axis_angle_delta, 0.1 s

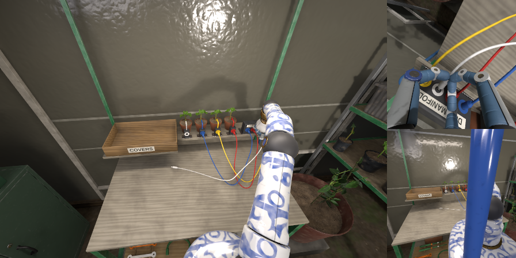R 678 -344 195, 25 -21 -95, -1 98 -22, 0, tips 0 -12 133, 3 2 134, -7 5 132. Base. Camera 26 142 795, 78 -8 -62, -10 -99 0

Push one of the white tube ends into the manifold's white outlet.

position: 0.6 0.1 -0.3; rotation: -0.51 -0.86 0.02 0.2; gripper: 0.0; thumb: 0.0 1.3 -0.9; index: -1.7 -1.0 -1.6; middle: 1.3 -0.8 -1.2
base: 0.0 0.0 0.0
